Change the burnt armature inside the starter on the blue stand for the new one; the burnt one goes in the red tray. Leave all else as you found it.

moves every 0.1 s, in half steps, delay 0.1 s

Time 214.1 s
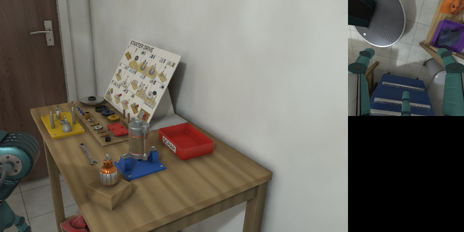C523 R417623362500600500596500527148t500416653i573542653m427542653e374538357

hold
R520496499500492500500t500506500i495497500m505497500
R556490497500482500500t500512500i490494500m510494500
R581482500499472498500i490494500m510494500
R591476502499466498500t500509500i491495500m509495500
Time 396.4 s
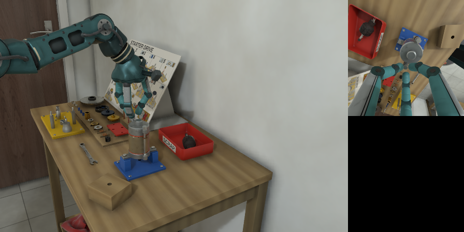C523 R470581457504600504411505454014t500485653i513508652m487508653e406531400

R499504498500484500500
R500500500500494500500
R500500500
hold
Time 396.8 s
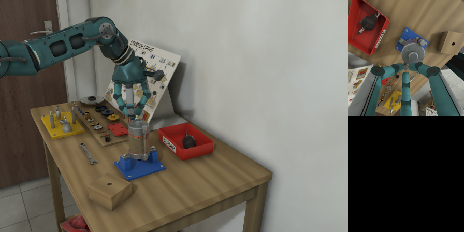C523 R470582457504600504417505445014t500485653i513508652m487508653e407531399

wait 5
R500508503t500504500i497498500m503498500
R498516504500506500500t500505500i496498500m504497500
R500512503501540502500t500503500i498499500m502499500
R498506501503576503500t500504498i496498498m505497498
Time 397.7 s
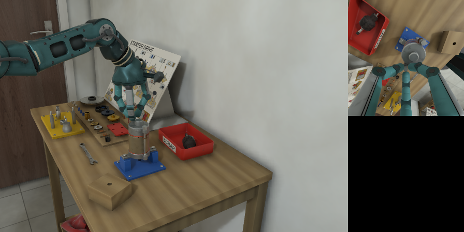C523 R470583457504600504416505446010t500487653i512507653m488507653e407531399

R498500501504594505500t500507496i492495495m508495495
R498500501504600505500t500511494i488493492m513493492
R498500501503600503500t500511494
R498498501503600503500
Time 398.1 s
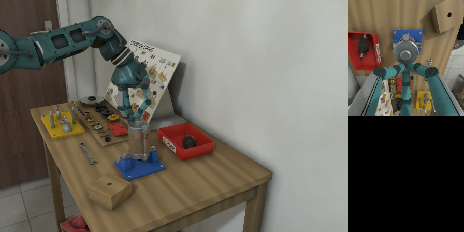C523 R470584457503600504401502514005t500488652i509505651m491505652e409527408

R498498501503600503500i490494494
R498498501504600505500
R498498501504600505500
R498498501504598505500
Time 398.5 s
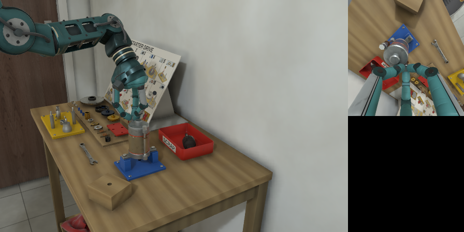C523 R470584458504600504429500570005t500489652i509505651m491505652e415520416

R498498501503590503500
R498498501503580503500
R498496501504562502500t500505498i494496497m506496497
R498488501504534499500t500501500i499500500m501500500
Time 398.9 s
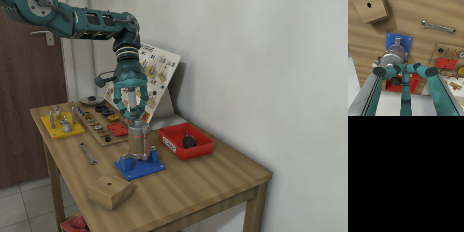C523 R470584458504600504492497600005t500489652i509505651m491505652e426504426

R497484500503488497500t500499500i501500500m499500500
R497486500500434494500t500499499i501501499m499501499
R497496500496396495500t500499499i502501500m497501500
R499502498493382495500t500498500m497502500
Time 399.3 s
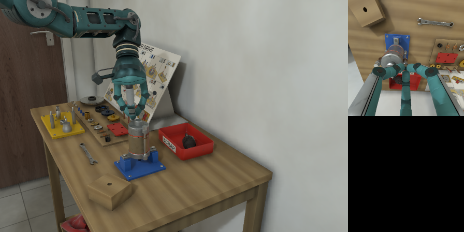C523 R470582458505600506471496596007t500487652i510506651m490506651e419515420

R503502497490382495500t500498500i502501501
R503502497492382496500i502501501m498501500
R500500497492380496500t500499500i502501501m498501501
R497500497495380497500
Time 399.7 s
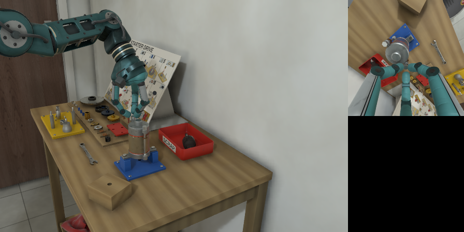C523 R470582458503600504413501550012t500485652i512507652m488507652e412523412

R499500498496382495500
R502500499498388494500
R502502499498404494500t500503500i497498500m503498500
R502510499499444496500t500504500i496498500m504497500
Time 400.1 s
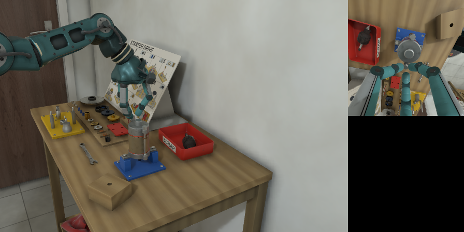C523 R470582458503600504409504460014t500485652i513507652m486508653e407531400

R502516499500492500500t500504500
R499512498501544504500t500501499i497498498m503498498
R498504501503582503500t500504498i493496496m506496496
R498502501503598503500t500506497i492495495m508495495
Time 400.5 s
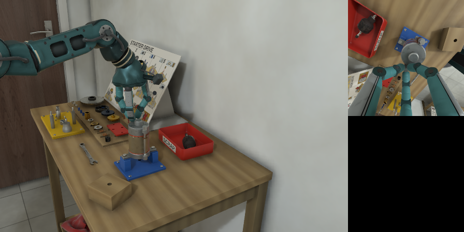C523 R470584457503600504410504457008t500487652i510506653m489506653e407531400

R498500501503600503500t500508496i492495495m508495495
R498500501503600503500t500508496i491494495m509495495
R498500501503600503500t500509495i490494494m510494494
R498500501503600503500i489493494
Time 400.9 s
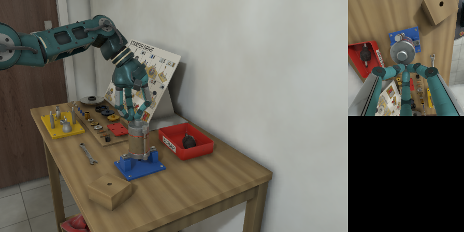C523 R470584457504600504406502535006t500488651i509505651m491505651e411524411

R498498501503600503500t500510495i489493493m511493493
R498498501504600505500i489493493
R498500501504596505500
R500498500501588504500
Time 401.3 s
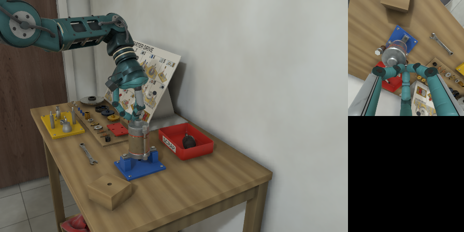C523 R470584458504600505445499584005t500488651i509505651m491505651e417517419

R500498500501578504500
R500494500504558502500t500505498i494496497m506496497
R498486501504530499500t500499500i499500500m501500500
R497484500503482497500i501500500m499500500
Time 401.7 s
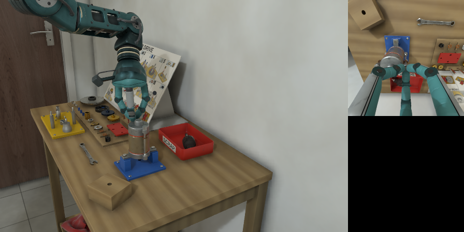C523 R470584458504600504498496600006t500488651i509505651m491505652e426504426

R499488498500428494500t500499499i501501499m499501499
R497498497495394494500i502501500m498501500
R499500498492382494500t500498501i503502501m497502501
R502502499490380495500t500498501i503502501
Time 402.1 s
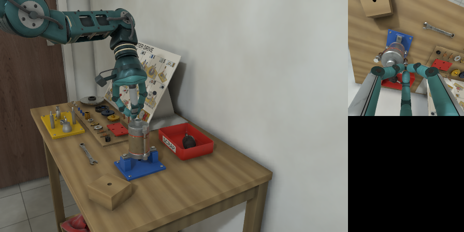C523 R470582458505600506459496591008t500487651i510506651m490506651e418515420

R502502499492380496500m497501501
R499500498492380496500
R499500498495380497500
R500500497496384495500t500499500
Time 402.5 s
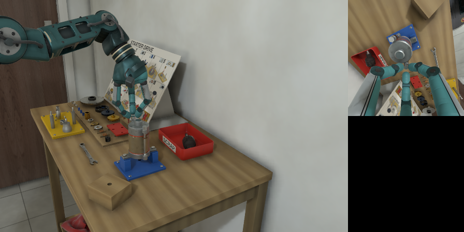C523 R470582458503600503401502517014t500485652i513507652m487508652e408528406

R500500497496388495500
R502504499498408494500t500504500i497498500m504498500
R503512500499448496500
R502516499500498500500i496498500m504498500
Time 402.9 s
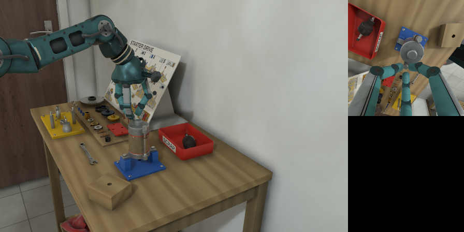C523 R470582458503600503413505452013t500485652i513507652m487508653e407531400

R499512498503550503500t500501500i498499499m503499499
R497504500504584505500t500504498i494497497m506496496
R498502501503598503500t500507496i491495495m510494494
R498500501503600503500t500509495i490494494m510494494
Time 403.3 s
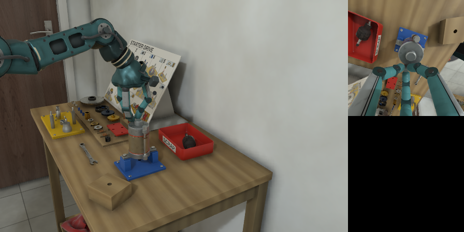C523 R470584457503600504403504475007t500487652i510506652m490506652e407530402

R498500501503600503500t500509495i489494493m511494493
R498500501503600503500t500510495
R498500501504602505500t500509495m511493493
R498500501502602506500m511493493
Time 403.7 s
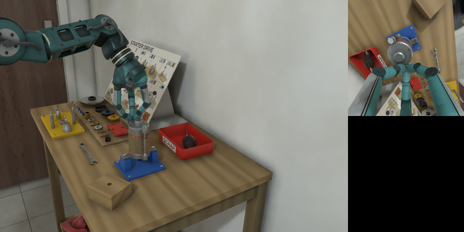C523 R470584458504600505415501553005t500489651i509505651m491505651e413522414

R498500501502600506500
R498500501501596504500
R498500501503586503500
R498500501503576503500t500508496i490493494m510493494
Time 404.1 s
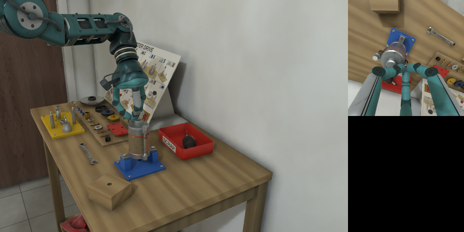C523 R470584458504600504462498593005t500489651i509505651m491505651e420512422

R500494500504556502500t500504498i495497497m505497497
R497486500504526499500t500499500i501500500m501500500
R497484500503476497500m499500500
R497488500499424496500t500499500i501501500m499501500
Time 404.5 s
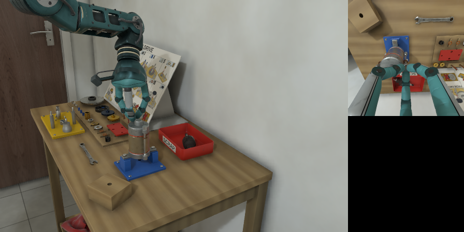C523 R470583458505600505499495600007t500487652i510506651m491505652e424508424

R497496497495392494500
R500500497492382494500i502501500m497502500
R502502499492380496500t500498501i502501501
R502502499492380496500i502501501m497502501
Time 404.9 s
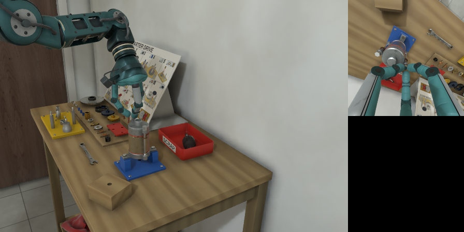C523 R470582458505600506439498579009t500487651i511506651m489506652e415519417

R502502499493382495500i502501501
R500500497493382495500t500499500
R499500498496384495500t500499500
R499500498496386495500
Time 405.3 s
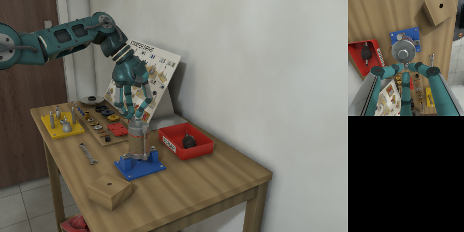C523 R470582458503600503400503494014t500485652i513507652m487508653e407529403

R502500499498410494500
R504500499499452496500
R502500499500486500500
hold
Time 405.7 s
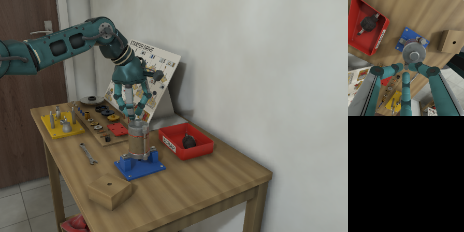C523 R470582458504600504417505445014t500484652i513508652m486508653e407531399

R498500501
R498504501t500504500i496498500m505497500
R500512500
R499516498501518502500t500505500
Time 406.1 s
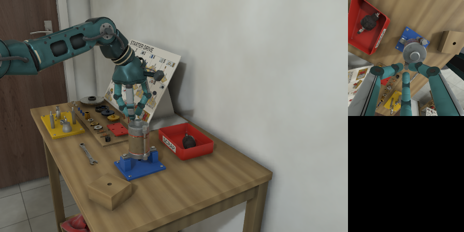C523 R470582458504600504416505445011t500486652i512507653m488507653e407531399

R499510498503556503500t500501499i497498498m503498498
R498504501503586503500t500504497i493496495m506496495
R498504501503598503500t500506496i492495495m508495494
R498500501503600503500t500509496i491495495m509495494
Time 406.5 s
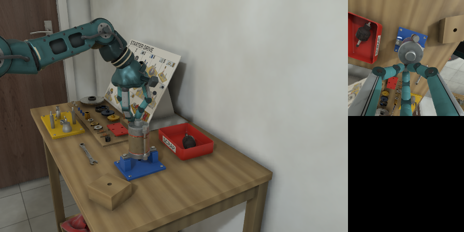C523 R470584457503600504401504485006t500487652i510506651m491505652e407529404

R500500500503600503500i491494495m509494495
R500500500503600503500t500510496i490494495m510494494
R500500500504600505500t500510495i489493493m512493493
R498500501504598505500m512492493
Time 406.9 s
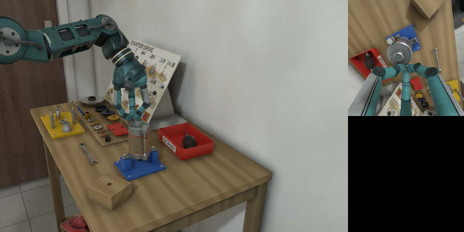C523 R470584457504600504412502547005t500488652i509505651m491505652e411524412

R498500501504598505500
R498500501504594505500t500506497i493495496m508495495
R500500500503584503500t500507497i491495496m509494495
R498502501503574503500t500506497i493496496m508495495
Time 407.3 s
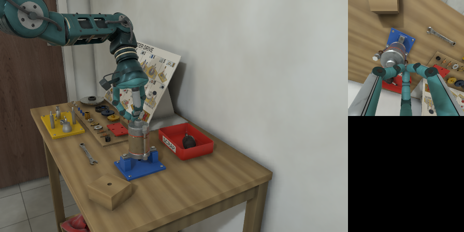C523 R470584458504600504463498593005t500489651i509505651m491505652e420512422

R498496501504554502500t500503499i496498498m504497498
R499488498504524499500t500500499i500500499m499500500
R499486498502476496500t500499500i501500500
R497490500498424494500t500499499i501501499m499501499
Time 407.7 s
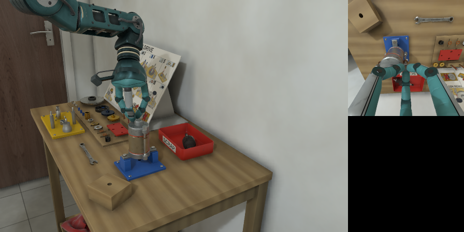C523 R470583458505600505499495600007t500487652i510506652m490506652e424508424

R497498500495392494500t500498500i502501500m498501500
R499500498493382495500m497502500
R502500499492382496500t500498501i502501501m497502501
R502502499492380496500i502501501
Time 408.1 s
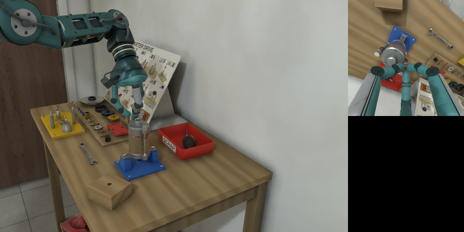C523 R470582458505600506431499572011t500486651i512507651m488507652e413522414

R500502497492380496500
R500500497495380497500
R500498497496382495500
R500500497498388494500
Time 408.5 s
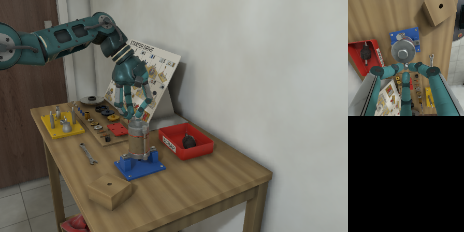C523 R470582458502600503400503493014t500485652i513507652m487508652e407529403

R502504499498410494500t500504500i496498500m504498500
R503512500497452497500
R500516500500504500500t500505500
R497510500503554503500t500502499i496498498m504498498
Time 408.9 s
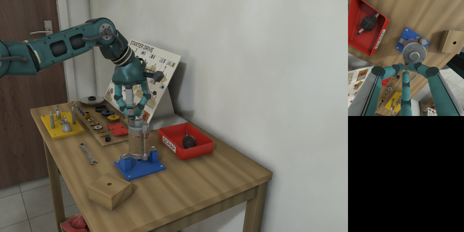C523 R470583457504600503416505445009t500487652i511506653m489506653e407531400

R497504500504586505500t500506497i492495495m508495495
R498504501504600505500t500510494i487493492m513492492
R498502501503602503500
R498502501503602503500
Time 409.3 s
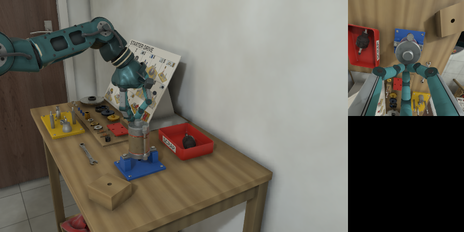C523 R470584457503600504400503494006t500488652i509505652m491505652e407529404

R498502501503602503500
R498502501501602504500
R498502501501602504500m511493493
R498502501502600506500
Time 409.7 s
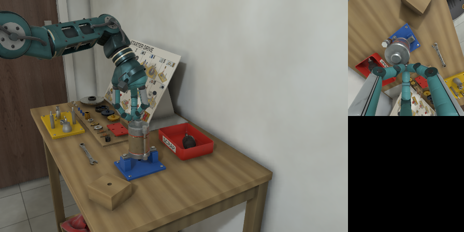C523 R470584458504600505421500562005t500489651i509505652m491505652e413521414

R497502500504596505500
R497502500503584503500
R498502501501574504500
R498498501503554503500t500504498i494496497m506497497
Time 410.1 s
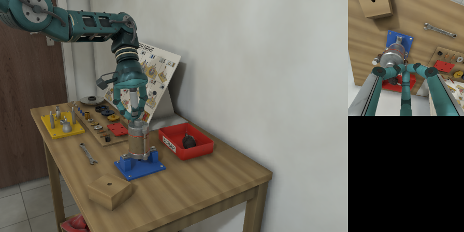C523 R470584458505600505476497597005t500489651i509505652m491505652e422509423

R497490500504528499500t500500501i499500500m500500501
R497486500502484496500t500499500i501500500m499500500
R497488500498430494500t500499499i502501499m499501499
R499494498495394494500
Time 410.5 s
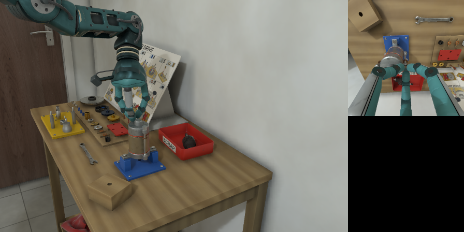C523 R470583458506600506495495600008t500487653i510506652m490506653e424508424

R499500498492382496500i502501500
R502500499492382496500t500499500m498501500
R502500499492382496500t500499501i502501501m498501501
R500502497492380496500t500498501m498501501
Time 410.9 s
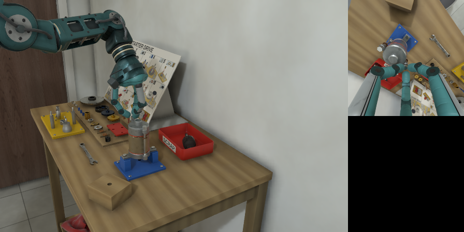C523 R470582458504600505418500557010t500486651i512507651m489506651e411524412

R500500497493380495500m498501501
R500500497496384495500
R499500498498388494500
R502504499499408496500t500503500i497498500m504498500
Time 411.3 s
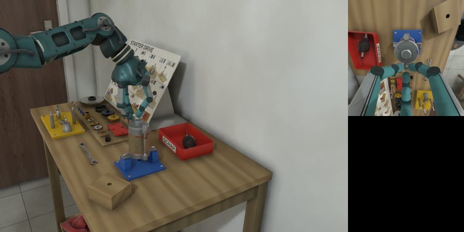C523 R470582457503600503403503475014t500485652i513507652m487508652e407530401

R502510499497448497500t500504500
R502514499500498500500
R497512500503550503500t500501499i498499499m503499498
R498506501503584503500t500504498i494496497m507496496
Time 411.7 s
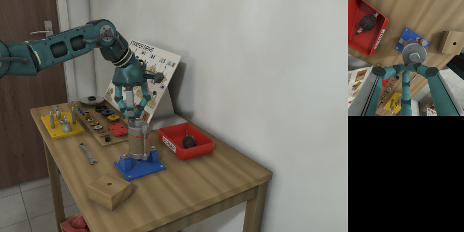C523 R470584457503600503415505448008t500487652i511506652m490506653e407531400

R498504501503598503500t500509496i490494494m512493493
R498502501503600503500t500510495i489493494m512493493
R500502500503600503500
R500502500503600503500
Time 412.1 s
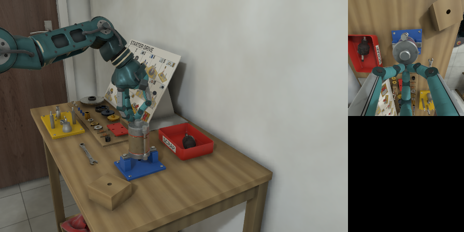C523 R470584458503600504401503510005t500488652i509505651m491505652e408528406

R500502500504602505500i489493493
R498502501502600506500m511493493
R498502501502600506500
R499502498504594505500
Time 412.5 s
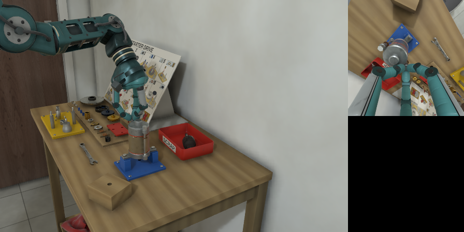C523 R470584458504600505433499574005t500489651i509505651m491505652e415519417

R499502498503584503500
R498502501503576503500
R498498501503556503500t500504498i494496497m506496497
R498490501504528499500t500501500i500500501m501500500
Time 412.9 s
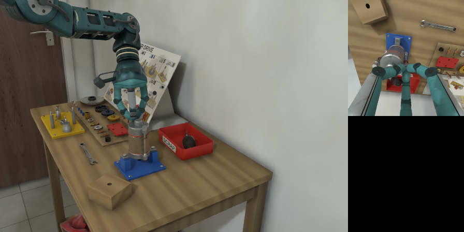C523 R470584458505600504489497599005t500489651i509505651m491505652e425505425

R497486500503482497500t500499500i501501500m499500500
R497488500500428494500t500499499i501501499m499501499
R497494500496394495500
R500500497493382495500i501501500
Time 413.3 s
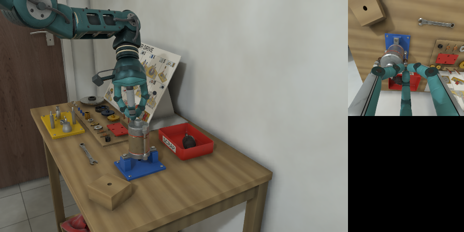C523 R470583458505600506468496595008t500487651i510506651m490506652e418515420

R503502497490382495500t500499501i502501501m497502501
R502502499492380496500t500498501i502501501
R500500500493380495500t500498502i502501501
R500500497496380495500i502501501
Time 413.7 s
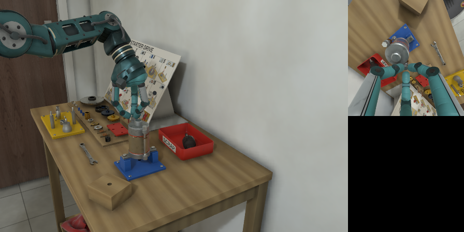C523 R470583458503600504412501548011t500486651i512507652m488507652e411524412

R499500496496384495500
R500500497496388495500
R502500499496406495500
R503500500499448496500
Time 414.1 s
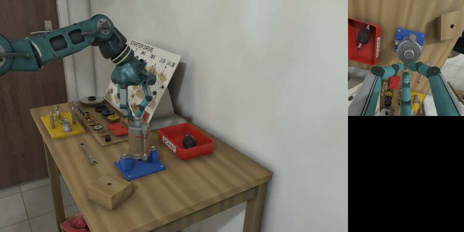C523 R470582457503600503410504457014t500485653i513508652m487508652e407531400

hold
hold
hold
hold
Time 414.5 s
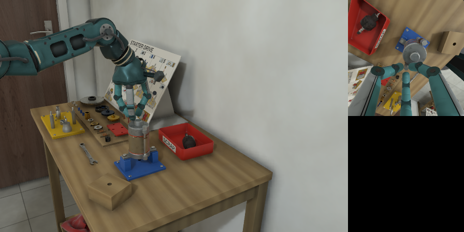C523 R470582458504600504417505445014t500485653i513508652m487508652e407531399

hold
R502502499
hold
hold
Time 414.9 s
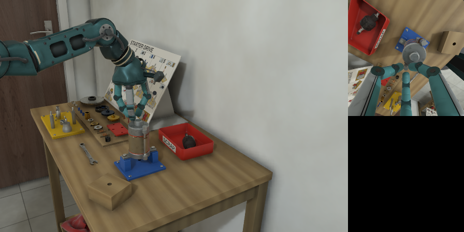C523 R470583457504600504416505445014t500485653i513508652m487508652e407531399

hold
R499508498t500505500i496498500m504498500
R499514498500506500500t500503499i497498499m503498499
R499512498500540503500t500507497i492495496m508495496
R498506501504576505500t500501500i499500500m501500500
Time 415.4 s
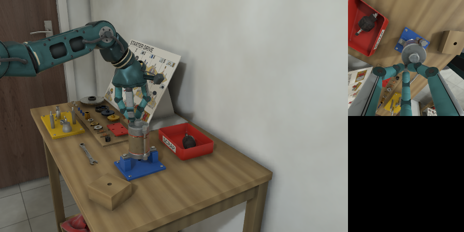C523 R470584457504600504414505449009t500487653i510506652m489506652e406531399

R500504500504596505500t500506498i497498499m505497498
R500502500503600503500t500509496i493496497m510494495
R500504500503600503500t500512494i489493494m514492492
R499504498503600503500i488493493
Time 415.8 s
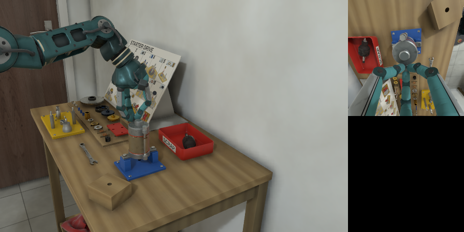C523 R470584457504600504403503523005t500489652i510506652m491505652e409527408

R499504498502600506500t500510495m512493493
R499504498502600506500
R499504498502600506500
R499504498502598506500
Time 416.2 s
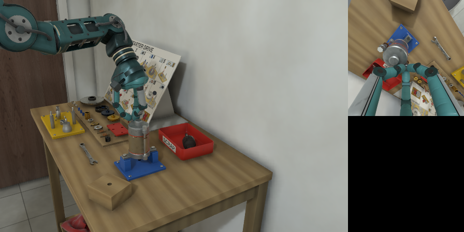C523 R470584457504600504435500576005t500489652i510506652m491505652e414520416

R499504498504588505500
R499504498504578505500
R499502498504564505500t500506497i492495495m508495495
R500494500504538502500t500501500i498499499m502499499
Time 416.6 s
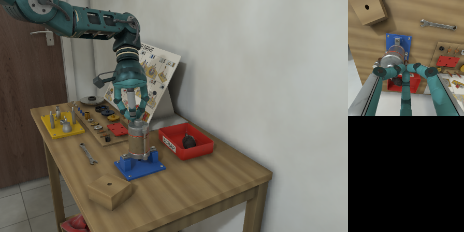C523 R470584457505600504495496600005t500490651i510506652m491505652e426504426

R499488498503500497500t500499500i501500500m499500500
R499488498502444496500t500499500i501501500m499501500
R497492500498402494500t500498500i501501500m498501500
R497498500493384495500t500498500
